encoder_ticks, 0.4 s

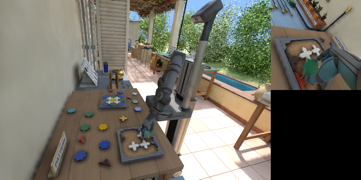R joints -93 22 -36 115 -31 20 67, 329 372 48, 0 0 -100, 92 39 0, 29, tips 13 10 104, 13 65 105, 5 38 53. Torso joints 526. Base. Camera 547 849 561, -24 -87 -43, -97 24 7
990,2296,1643,3357,1691,2279,2811,29,13,10,104,13,65,105,5,38,53,526,0,0,2048

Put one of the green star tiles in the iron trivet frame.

981,2320,1657,3332,1701,2291,2824,14,14,18,104,14,56,104,5,38,53,526,0,0,2048
